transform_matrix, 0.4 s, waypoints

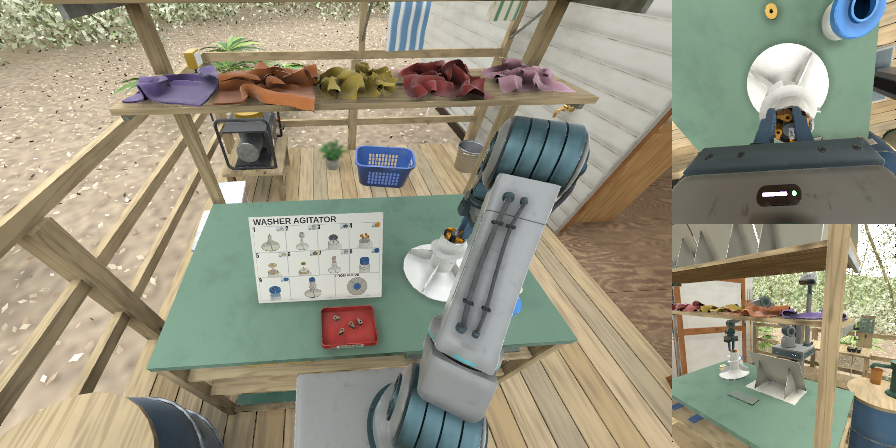R 535 -292 224, 0 1 -100, -98 18 0, 23. Base. Camera 4 145 825, 70 -4 -71, -6 -100 0
matrix: -0.179 -0.984 0.004 0.535 -0.984 0.179 0.005 -0.292 -0.006 -0.003 -1.000 0.224; gripper: 0.023
base: 0.000 0.000 0.000

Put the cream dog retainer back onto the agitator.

matrix: -0.187 -0.982 0.004 0.534 -0.982 0.187 0.005 -0.292 -0.006 -0.003 -1.000 0.227; gripper: 0.036
